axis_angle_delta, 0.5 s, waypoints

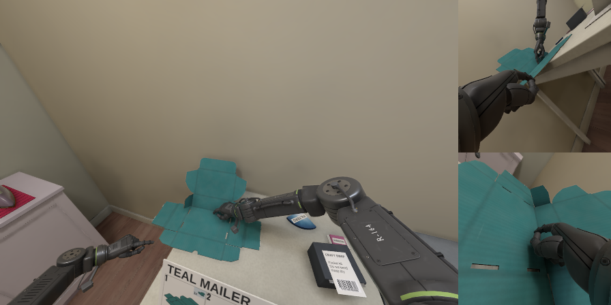R 560 -27 801, 10 10 -99, 71 69 15, 0, tips 28 66 80, 25 94 102, 5 34 53, -8 32 49, -18 31 46. L 471 315 777, 24 -47 -85, -39 75 -53, 0, tips 27 -65 79, 24 -93 102, 5 -34 54, -8 -32 49, -18 -32 46. Base. Camera 142 -7 1450, 83 -8 -55, -10 -100 0

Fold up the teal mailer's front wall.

right position: -1.1 0.7 1.4; rotation: -0.24 0.18 0.95 8.0; thumb: 0.0 0.0 0.0; index: 0.0 -0.7 0.2; middle: 0.0 0.0 0.0; ring: 0.0 0.0 0.0; little: 0.0 0.0 0.0
left position: -2.5 -4.7 -1.8; rotation: -0.86 -0.50 0.13 9.8; thumb: 0.0 0.0 0.1; index: 0.0 0.0 0.0; middle: 0.0 0.0 0.0; ring: 0.0 0.0 0.0; little: 0.0 0.0 0.0
